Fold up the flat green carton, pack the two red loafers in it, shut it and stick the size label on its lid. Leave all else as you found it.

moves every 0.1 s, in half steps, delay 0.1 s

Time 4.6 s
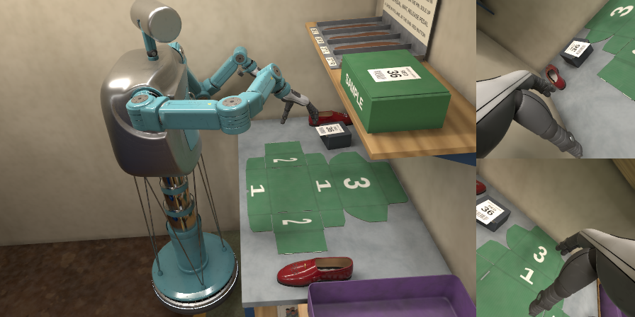C537 R546687557500600500600500496096t515488623i521606624m504606625e490638491 L519711664500600500400500504096t515512623i521394624m504394625e440708668

hold
B497497501
B491488502
B482476504
B474465505
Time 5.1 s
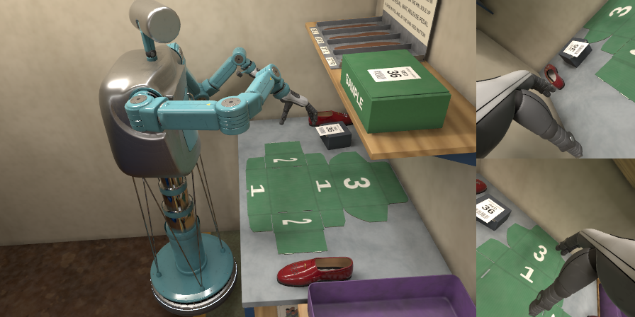C537 R544687555500600499600500497096t515488623i521606624m504606625e488638489 L517712662500600499400500503096t515512623i521394624m504394625e438708666

B468458507
B465454508
B465452508
B467455507
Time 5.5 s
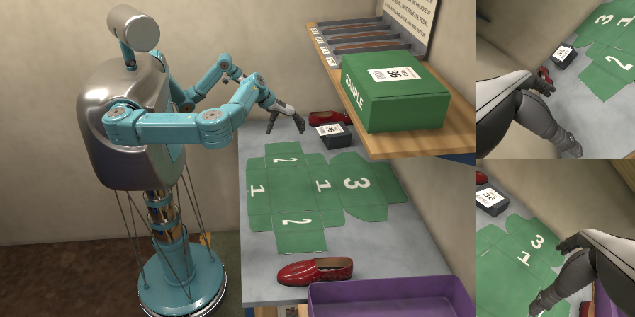C537 R529687539500600500600500499096t515488623i521606624m504606625e476638474 L500711645500600500400500501096t515512623i521394624m504394625e422707650

B470461507
B476469506
B485479504
B494491501
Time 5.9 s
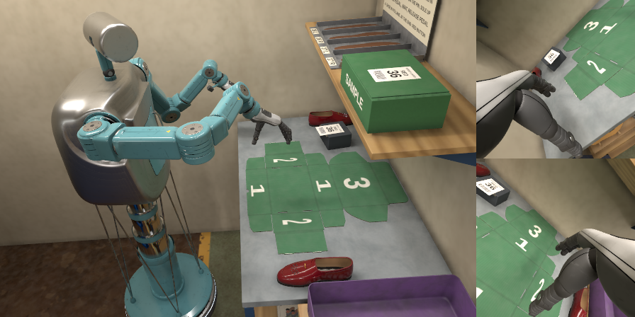C537 R517687525500600500600500501096t515488623i521606624m504606625e465638458 L485711631500600500400500499096t515512623i521394624m504394625e407708633

hold
hold
hold
hold
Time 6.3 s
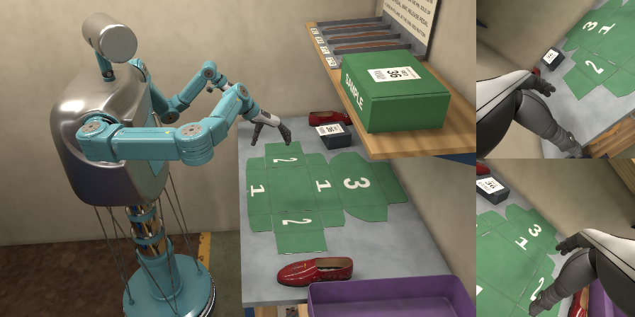C537 R517687525500600500600500501096t515488623i521606624m504606625e463638456 L485712630500600500400500499096t515512623i521394624m504394625e405708631

hold
hold
hold
hold
